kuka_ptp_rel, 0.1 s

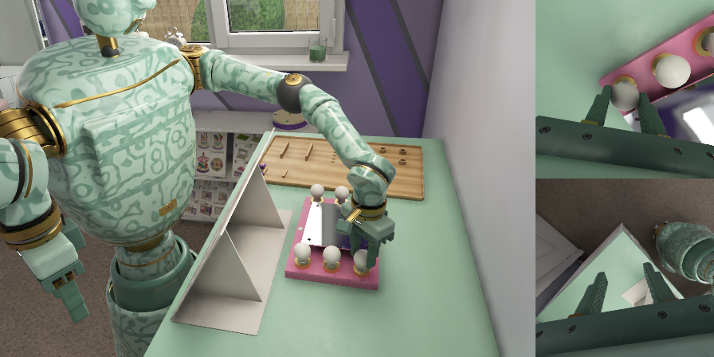R joints 141 77 -116 120 -117 121 100, 395 -373 281, 0 0 -100, -99 17 0, 53. L joints 97 7 -112 43 -100 85 -105, 639 114 74, 0 -2 -100, -91 40 -1, 38. Torso joints 274. Base. Camera 855 -509 700, -50 68 -54, 83 56 -7

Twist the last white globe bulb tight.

R: PTP_REL {A1 -0.06, A2 -0.08, A3 -0.01, A4 -0.09, A5 0.04, A6 -0.07, A7 0.02}
L: PTP_REL {A1 -0.16, A2 -0.40, A3 0.00, A4 -0.91, A5 0.29, A6 0.18, A7 -3.19}
L: GRIP(33.7)
